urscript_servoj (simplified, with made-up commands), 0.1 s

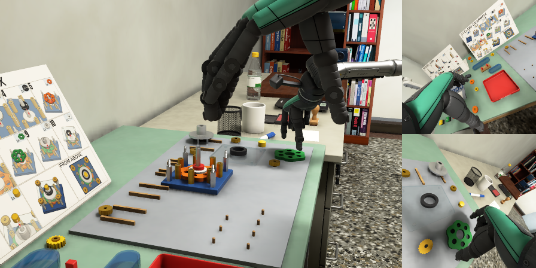R joints 128 101 -114 133 -131 95 -83, 418 -445 56, 1 1 -100, 41 -91 0, 61, tips 15 -5 124, 15 99 126, 7 44 74, -10 40 66, -21 39 59. L joints 117 82 -53 126 93 -100 43, 423 292 307, 0 0 -100, -100 0 0, 96, tips 15 12 123, 21 -106 124, 4 -106 125, -13 -107 122, -28 -104 102. Torso joints 129. Base. Camera 401 732 408, 21 -94 -28, -98 -22 1
right: servoj([2.2283, 1.7586, -1.9851, 2.3249, -2.2914, 1.6629, -1.4400])
right: rq_move(93)
right: set_thumb([0.015, -0.005, 0.124])
right: set_index([0.015, 0.099, 0.126])
right: set_middle([0.007, 0.044, 0.074])
right: set_ring([-0.010, 0.040, 0.066])
right: set_little([-0.021, 0.039, 0.059])
left: servoj([2.0345, 1.4300, -0.9289, 2.2012, 1.6236, -1.7505, 0.7558])
left: rq_move(0)
left: set_thumb([0.015, 0.012, 0.123])
left: set_index([0.021, -0.106, 0.124])
left: set_middle([0.004, -0.106, 0.125])
left: set_ring([-0.013, -0.107, 0.122])
left: set_little([-0.028, -0.104, 0.102])
set_torso([0.129])
set_base([0.000, 0.000, 0.0000])

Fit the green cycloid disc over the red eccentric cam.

right: servoj([2.2089, 1.7832, -2.0051, 2.3242, -2.3216, 1.6504, -1.4354])
right: rq_move(94)
right: set_index([0.015, 0.098, 0.125])
right: set_little([-0.022, 0.039, 0.059])
left: servoj([2.0367, 1.4289, -0.9272, 2.2003, 1.6244, -1.7529, 0.7558])
set_base([0.000, 0.000, -0.0002])
